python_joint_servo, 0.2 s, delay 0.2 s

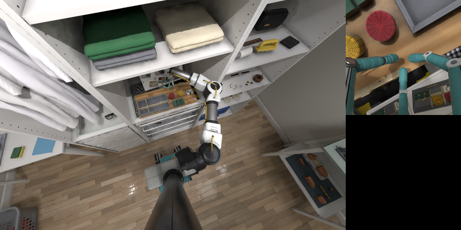R joints 90 35 -86 82 90 -94 19, 673 -200 141, -1 2 -100, 88 48 0, 20, tips 0 -16 200, 14 8 199, -14 8 200. Torso joints 414. Base. Camera 43 -26 1024, 37 -12 -92, -33 -95 0
arm.servo_j([1.579, 0.604, -1.502, 1.427, 1.574, -1.632, 0.324])
arm.gripper.move(0.020)
arm.move_thumb(0.000, -0.016, 0.200)
arm.move_index(0.014, 0.008, 0.199)
arm.move_middle(-0.014, 0.008, 0.200)
torso.move(0.414)
base.move(0.000, 0.000, 0.000)

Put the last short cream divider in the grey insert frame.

arm.servo_j([1.569, 0.655, -1.503, 1.217, 1.543, -1.621, 0.534])
torso.move(0.419)
